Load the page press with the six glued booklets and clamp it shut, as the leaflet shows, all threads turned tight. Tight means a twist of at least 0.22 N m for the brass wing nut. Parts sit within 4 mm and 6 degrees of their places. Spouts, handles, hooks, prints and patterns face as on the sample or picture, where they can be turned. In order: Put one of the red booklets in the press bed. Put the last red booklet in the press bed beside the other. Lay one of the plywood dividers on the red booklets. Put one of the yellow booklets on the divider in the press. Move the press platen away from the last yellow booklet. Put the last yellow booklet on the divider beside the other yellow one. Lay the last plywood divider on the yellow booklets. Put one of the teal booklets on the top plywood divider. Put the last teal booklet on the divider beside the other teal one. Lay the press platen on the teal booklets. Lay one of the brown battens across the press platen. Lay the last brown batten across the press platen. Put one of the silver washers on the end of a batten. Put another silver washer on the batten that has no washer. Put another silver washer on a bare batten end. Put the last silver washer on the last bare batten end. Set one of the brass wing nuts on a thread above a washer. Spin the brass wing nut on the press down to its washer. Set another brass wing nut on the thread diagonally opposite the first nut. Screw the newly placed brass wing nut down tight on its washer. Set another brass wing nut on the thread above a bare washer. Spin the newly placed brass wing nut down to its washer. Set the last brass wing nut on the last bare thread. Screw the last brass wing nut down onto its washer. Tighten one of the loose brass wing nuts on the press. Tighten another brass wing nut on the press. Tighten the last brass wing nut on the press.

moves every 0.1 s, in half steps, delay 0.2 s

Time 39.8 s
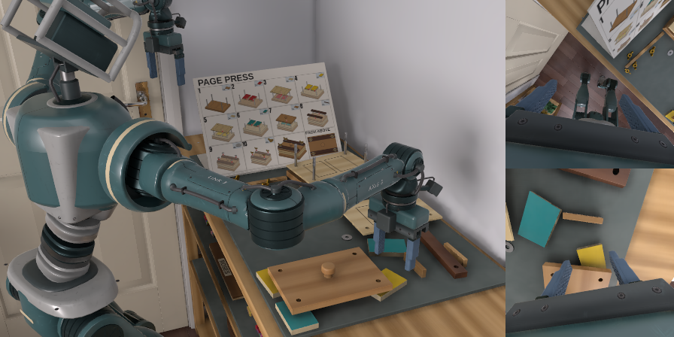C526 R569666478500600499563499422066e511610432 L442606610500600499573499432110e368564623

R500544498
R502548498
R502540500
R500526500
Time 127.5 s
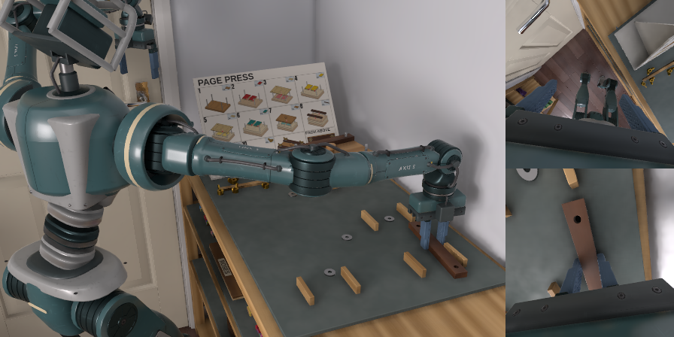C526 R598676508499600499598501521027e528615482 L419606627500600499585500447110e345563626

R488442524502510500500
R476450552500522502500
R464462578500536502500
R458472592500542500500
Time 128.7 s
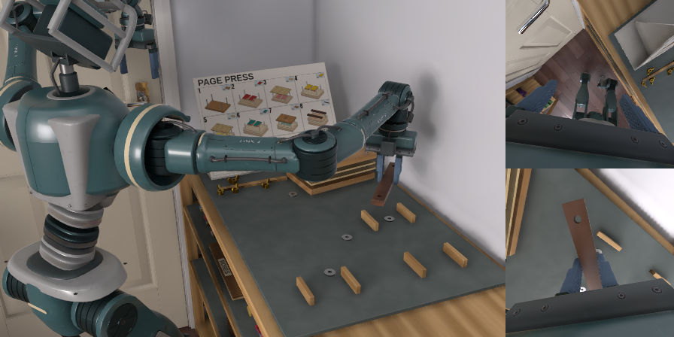C526 R578654551499600499588501453027e532611496 L419606627500600499585500447110e345563626

R458474592500544502500
R458474592500544500500e498484570
R458476590500542500500e494480570
R462482580500536500500
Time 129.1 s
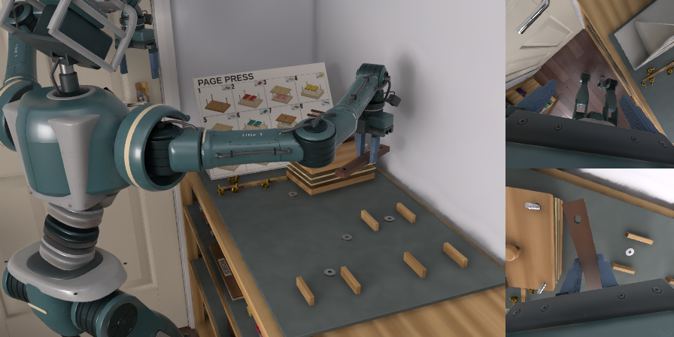C526 R567648574499600499565500424027e532609511 L419606627500600499585500447110e345563626

R470488564502530500500
R482502540502520500500
R492516518500510500500
R498516506
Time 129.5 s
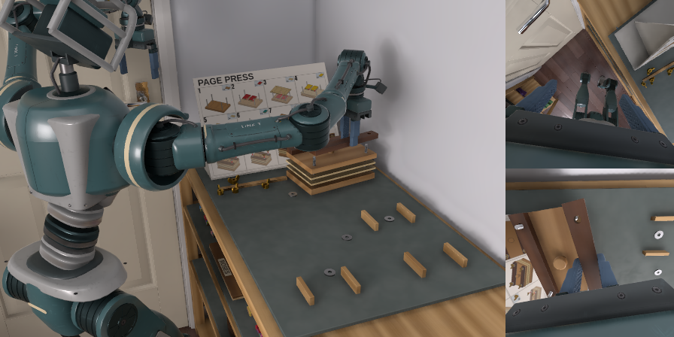C526 R561646588499600499546500411027e530607522 L419606627500600499585499447110e345563626

R500508502
hold
hold
hold
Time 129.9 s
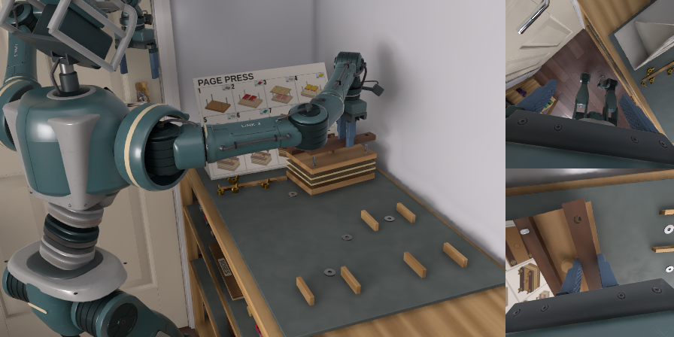C526 R561648589499600499545500411027e530608522 L419606627500600499585499447110e345563626

R500502500
R500504500500502500500
R500506500498502500500
R500508498
R500510498498500500500
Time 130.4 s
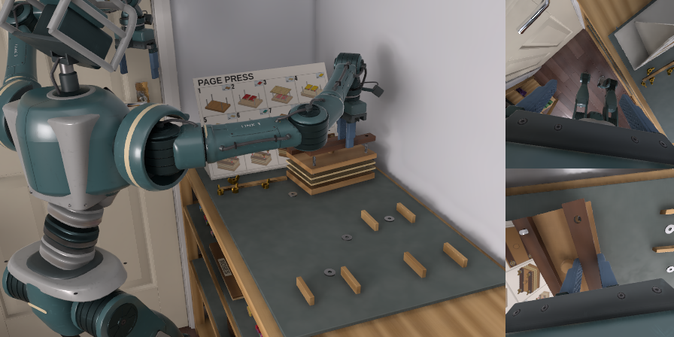C526 R561649589499600499544499410027e530608523 L419606627500600499585499447110e345563626

R500510498
R500510500
R500510500
R500510500
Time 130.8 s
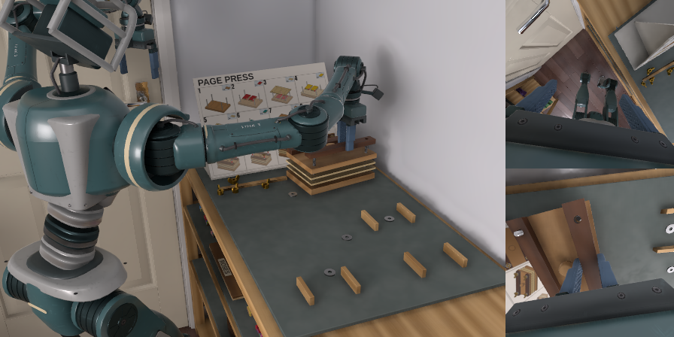C526 R561651589499600498544498410027e530609522 L419606627500600499585499447110e345563626

R500510500
R500510500
R500510500
R500510500
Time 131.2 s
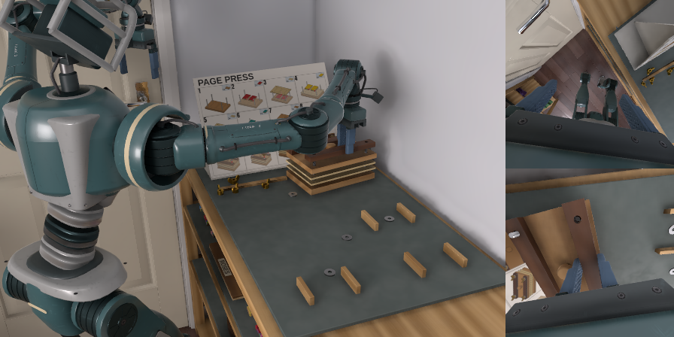C526 R561654589499600498544498410027e530610522 L419606627500600499585499447110e345563626

R500510500
R500510500
R500510500
R500508500
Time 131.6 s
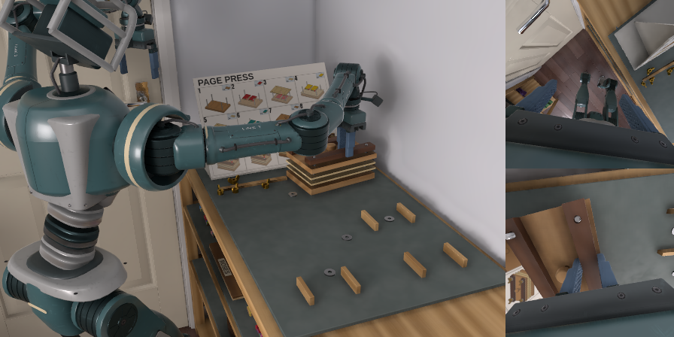C526 R561656589499600498544498410027e530611522 L419606627500600499585499447110e345563626

R500506500500502500500
R500504500500502500510
R500502500500500500509
hold
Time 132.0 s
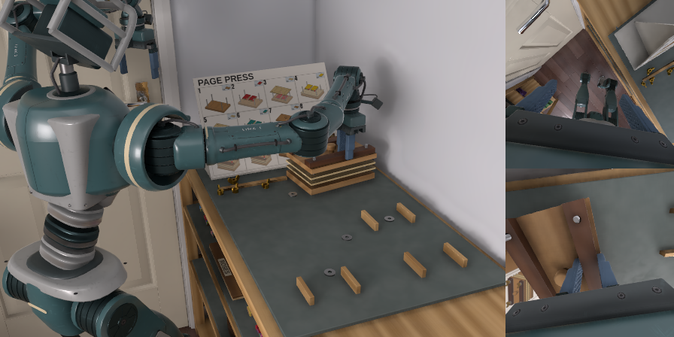C526 R561657589499600498543498410030e530612522 L419606627500600499585499447110e345563626

hold
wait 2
R500484500
R500466496500500500506
R498456482
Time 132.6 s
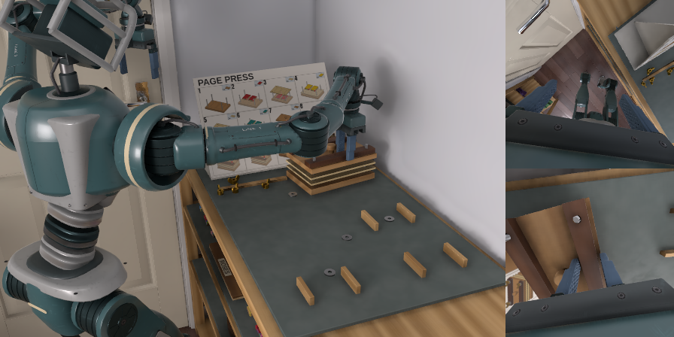C526 R561655589499600498544498410037e530611522 L419606627500600499585500447110e345563626

R492460462
R486478436500502500500
R480502412
R478514398500504500500e504508390
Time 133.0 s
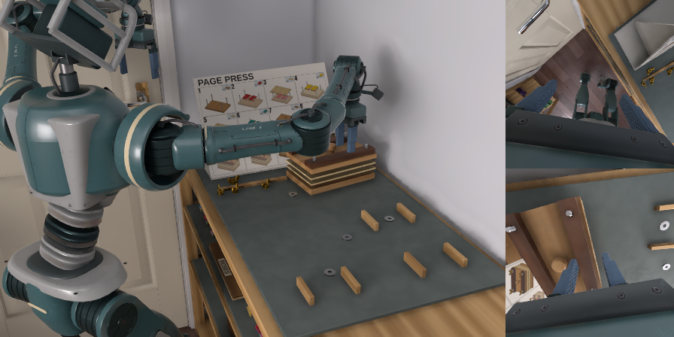C526 R558649578500600498543498410042e532610514 L419606627500600499585499447110e345563626

R478514396500504500500e494504390
R476516398500504502500e486502394
R476516398500504502500e478498396
R478516398498504502500
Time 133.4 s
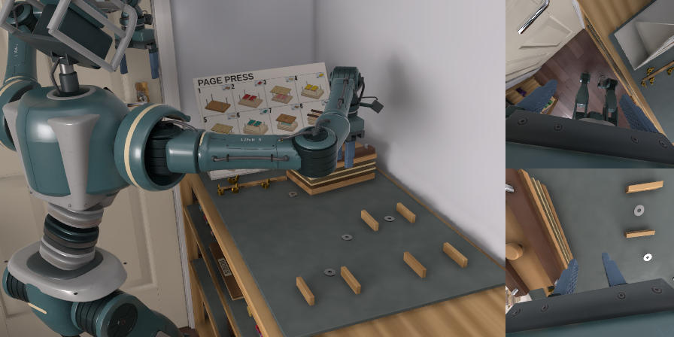C526 R554652559500600498541498409042e530611489 L419606627500600499585499447110e345563626

R478516396498504500500
R478514398500504500500
R478514398
R478514398500504500500
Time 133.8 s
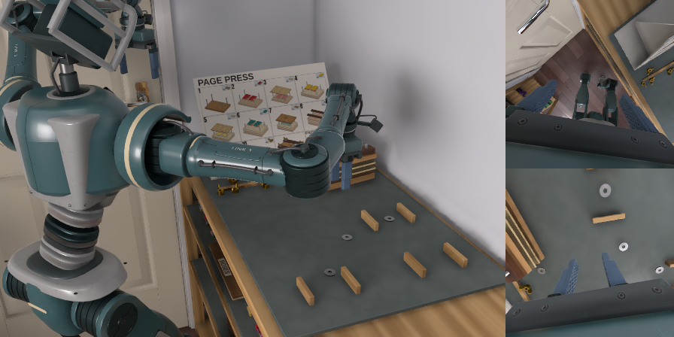C526 R549655533500600498538498407042e522610467 L419606627500600499585499447110e345563626

R478514398e436494418
R478514398500504500500e430498424
R478514398500504502500
R478516396498504502500
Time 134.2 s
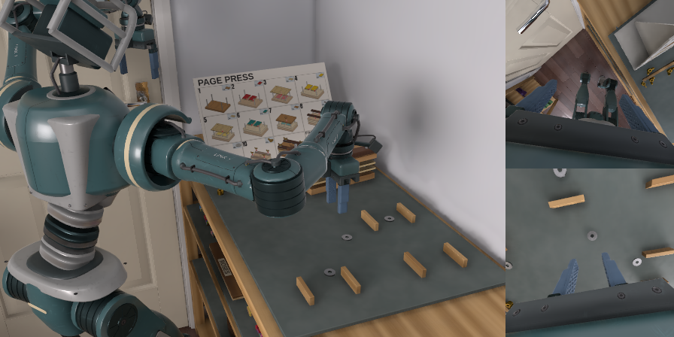C526 R545658514500600499536499407042e508608449 L419606627500600499585499447110e345563626

R478516398498504500500
R480514408e424500454
R482514424500502500500
R490522452500502500500
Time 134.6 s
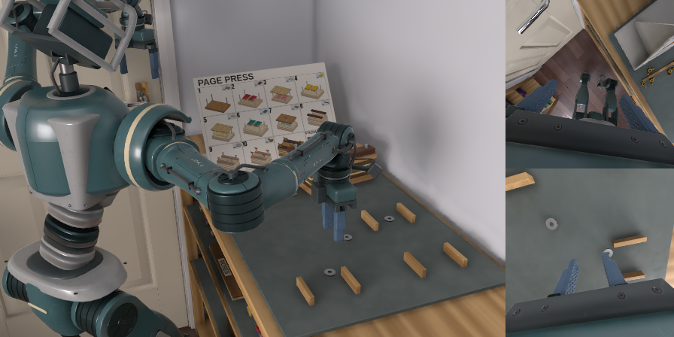C526 R540661492500600498533498406042e491607436 L419606627500600499585499447110e345563626

R496526476
R500518492
hold
hold
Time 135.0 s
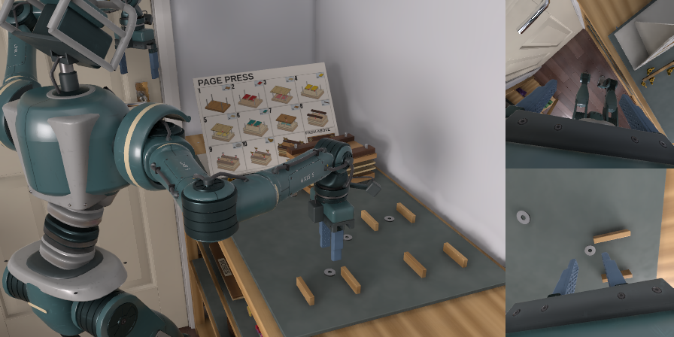C526 R538665486500600499532499405042e485607434 L419606627500600499585499447110e345563626

R500500500
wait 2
R500514500
R500532500
R500544502500502500500
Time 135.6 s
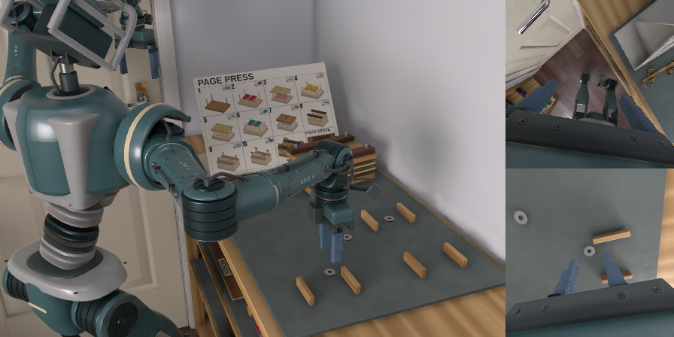C526 R538667485500600498532499405042e485607434 L419606627500600499585499447110e345563626

R498548502
R500540500
R500528500
R500514500
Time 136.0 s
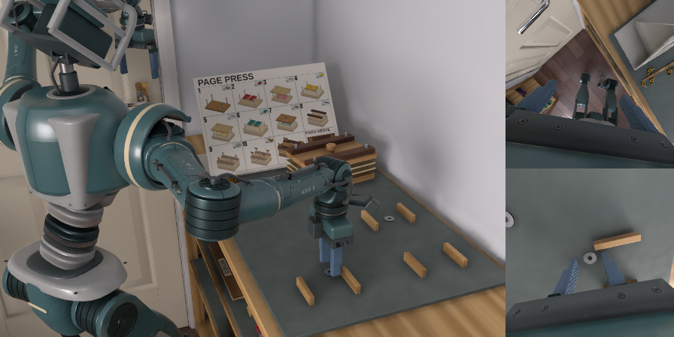C526 R538676486500600498531499405042e486607434 L419606627500600499585499447110e345563626

Re500508500
R500504500500500502477
hold
hold
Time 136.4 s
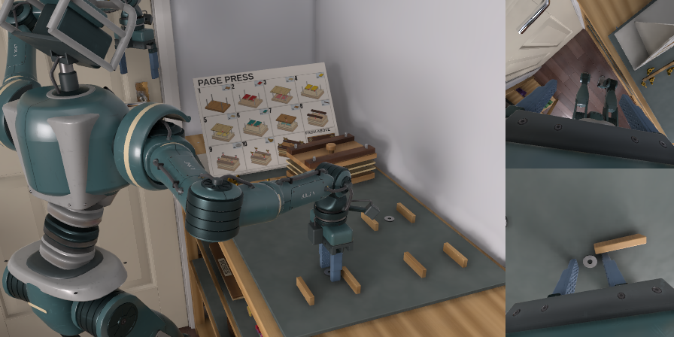C526 R538678486499600499531499405041e486608434 L419606627500600499585499447110e345563626

hold
hold
hold
R500502498500500500494
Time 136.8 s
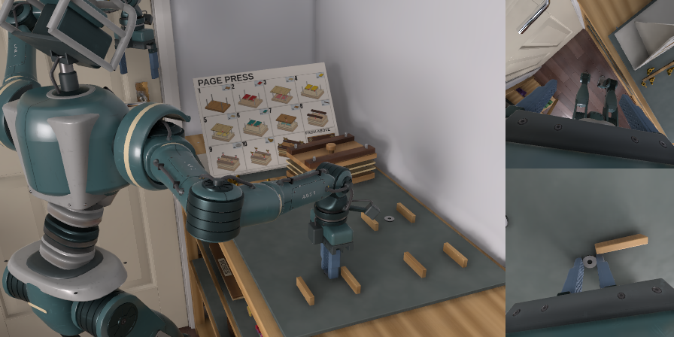C526 R538678486499600499532499405023e486608434 L419606627500600499585499447110e345563626

hold
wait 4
R500486498
R500468500
R500450514500496500500
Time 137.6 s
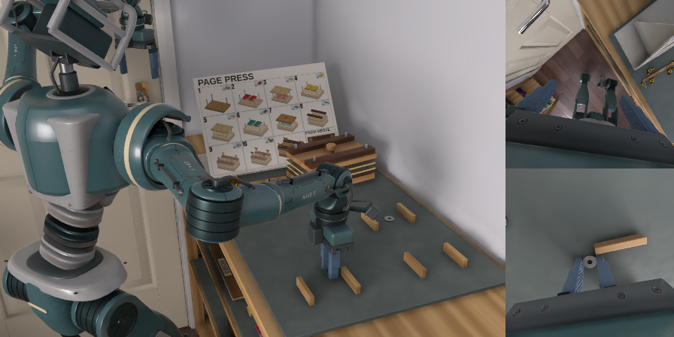C526 R538677486499600499532499405023e486608434 L419606627500600499585499447110e345563626

R498442530498490500500
R500450560498478500500e540502520
R500464590500466500500e564510534
R500472604502462502500
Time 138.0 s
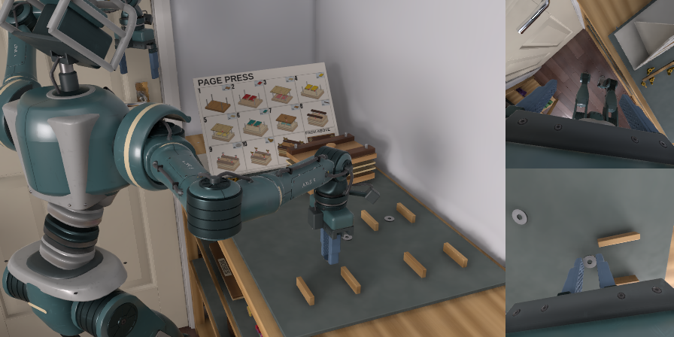C526 R538667490500600498537499407023e490607436 L419606627500600499585500447110e345564626

R502474606502462500500
R500478606500462500500
R500476606500460500500
R500476606500460502500
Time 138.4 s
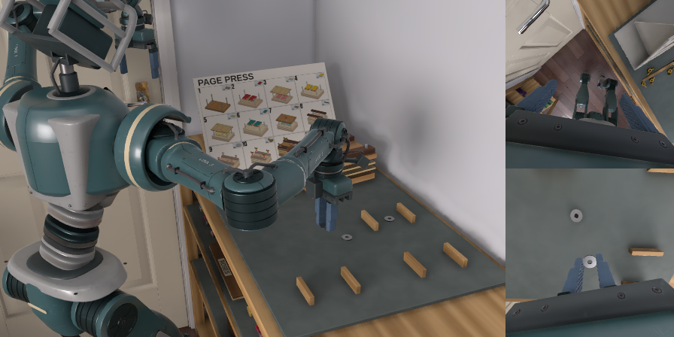C526 R538660512500600498561499421023e507608448 L419606627500600499585500447110e345563626

R500476606502462502500
R500476606502462500500
R500474606502462498500
R500474604500462500500
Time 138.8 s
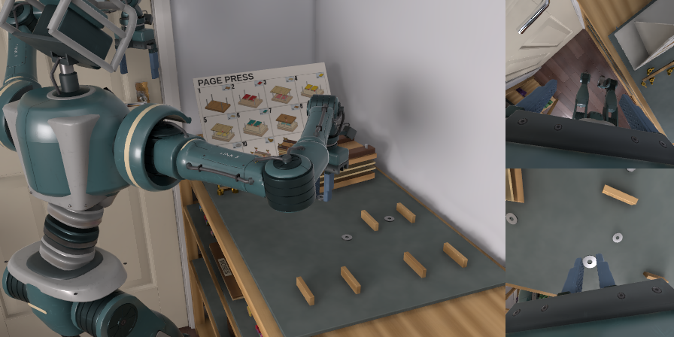C526 R538655535499600498582500442023e522610466 L419606627500600499585500447110e345563626

R500474604500462500500e538498602 Le500500500
R500476604502462500500
R500476602502462500500
R500480590500466500500
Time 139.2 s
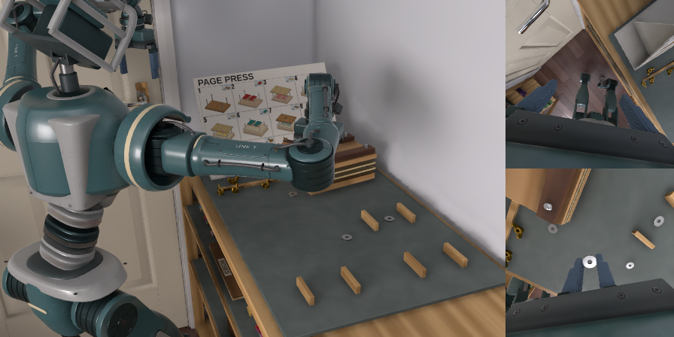C526 R538650558499600498595500468023e530610489 L419606627500600499585500447110e345563626

R502488572500474498500
R502504546502484498500
R500518524502492500500
R500516508500496500500
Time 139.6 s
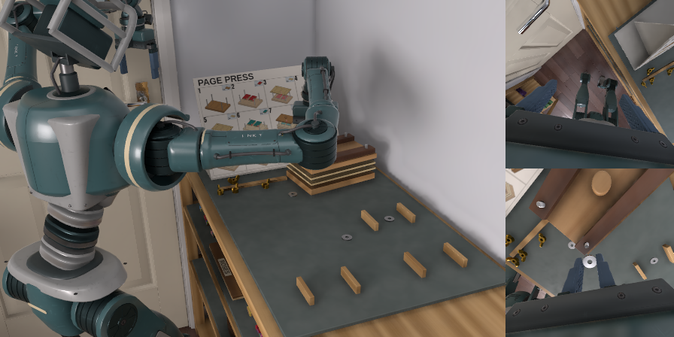C526 R538646576499600498600501491023e532609505 L419606627500600499585500447110e345563626

hold
R500502500
hold
hold
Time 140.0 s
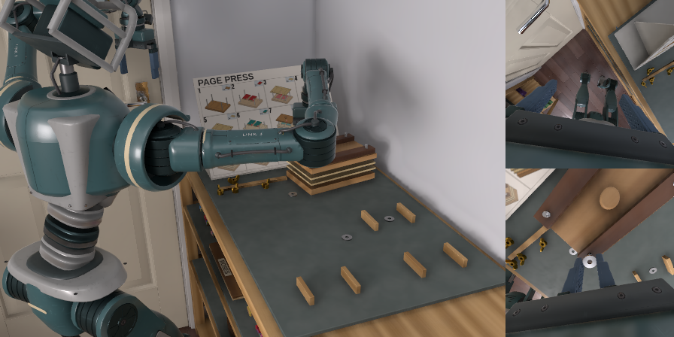C526 R538649578499600498600500494023e532610506 L419606627500600499585499447110e345563626

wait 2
R500504500
R500508500
R502510500
R502510500502500500500
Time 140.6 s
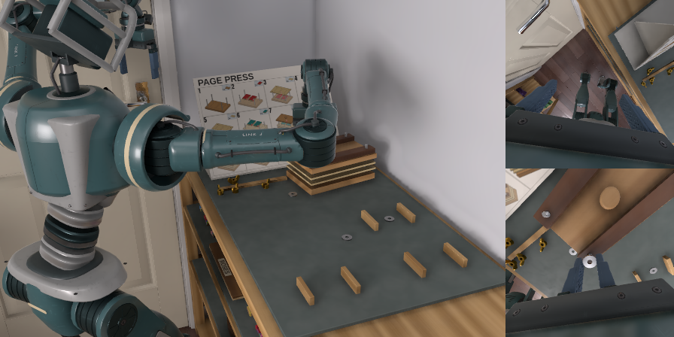C526 R538650578499600498600500493023e532611506 L419606627500600499585499447110e345563626

R500510500
R500510498
R500510498
R500508500
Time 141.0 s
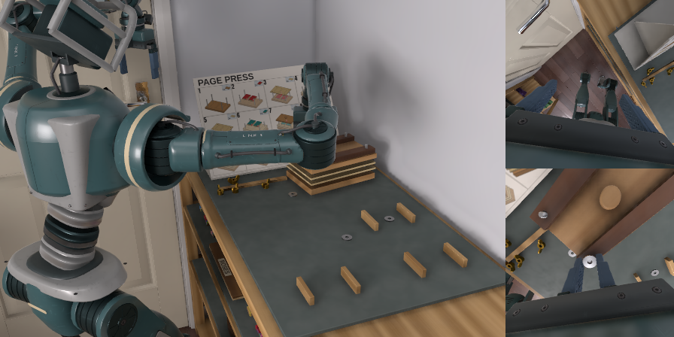C526 R539652578499600499600501493023e532611505 L419606627500600499585499447110e345563626

R500508500
R500508500
R500508500
R500504500500500500510
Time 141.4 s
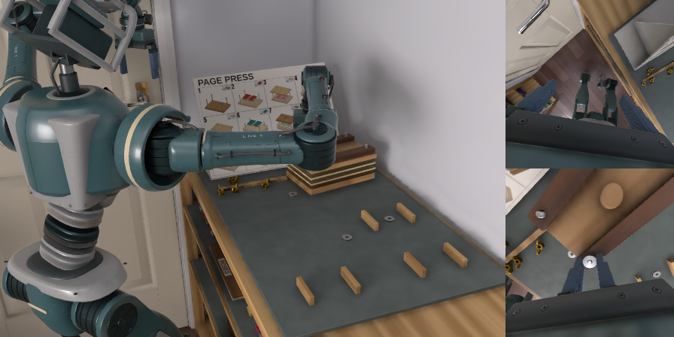C526 R538654578499600499600501493023e532612504 L419606627500600499585499447110e345563626

R500502500500500500509
hold
hold
hold
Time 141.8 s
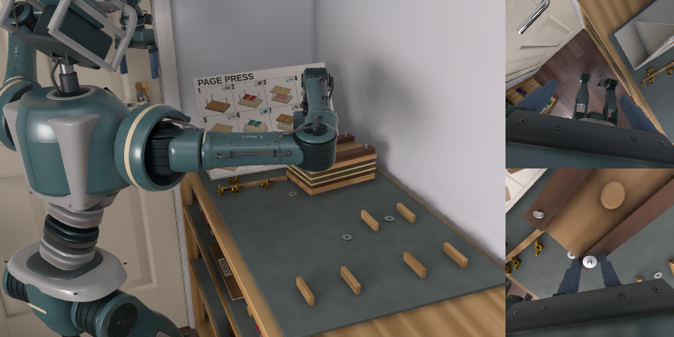C526 R538654578499600499600501493032e532612504 L419606627500600499585499447110e345563626

hold
R500482500
R500466496498500500510
R504460482
R508466462500498498500
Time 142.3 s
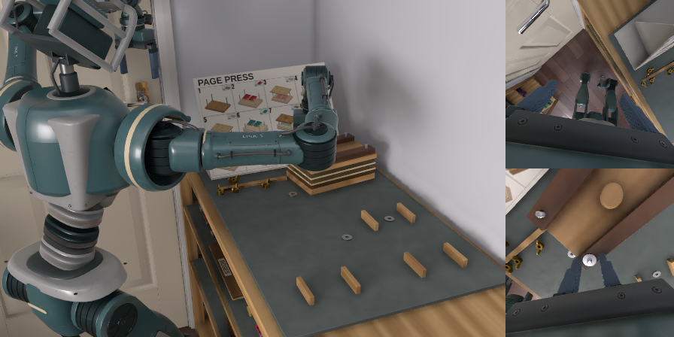C526 R539650577500600498600500493039e532611505 L419606627500600499585499447110e345563626

R514490434500496498500
R520514410500494500500
R524528400500494500500
R524532398500494500500
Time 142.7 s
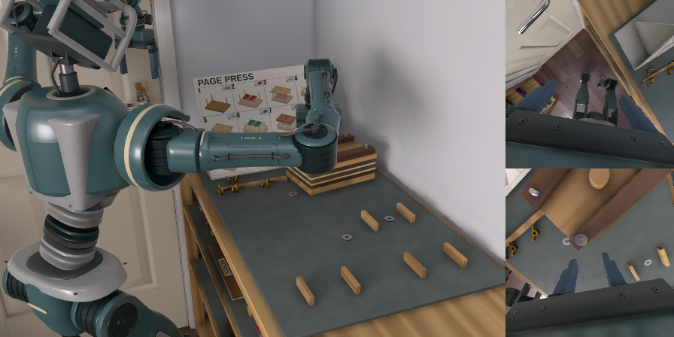C526 R542649562500600499600500497042e531611492 L419606627500600499585499447110e345563626

R524532396500494500500
R524530396498494500500
R524530398498494500500
R524530400500494500500
